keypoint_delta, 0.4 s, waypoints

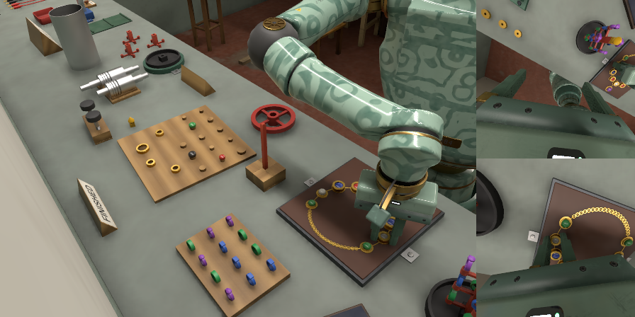R 203 559 415, 0 100 0, -92 0 38, 20. L 437 363 288, 0 100 0, -82 0 57, 110. Base. Camera 1450, -6 66 75, 100 8 0

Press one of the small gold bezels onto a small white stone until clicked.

R500500500513499495485499507 L500500500
